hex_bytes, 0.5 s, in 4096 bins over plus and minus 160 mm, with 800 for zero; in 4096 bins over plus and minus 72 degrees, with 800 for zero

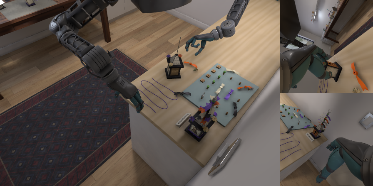R -42 596 428, 0 100 -1, 90 0 -43, 96, tips 15 -12 123, 21 106 124, 4 106 125, -13 107 122. L 328 686 867, -40 83 -39, 89 26 -36, 44, tips 15 -20 124, 23 -79 125, 6 -80 125, -10 -40 66. Base. Camera 1612, 1 79 62, 100 -1 0

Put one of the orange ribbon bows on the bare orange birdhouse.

8008008008008008000008008008008008008008008008008008008008EB92F8596DA9FB455C1F80D7977F17FD8737F18008627F28007FE7FA800800800
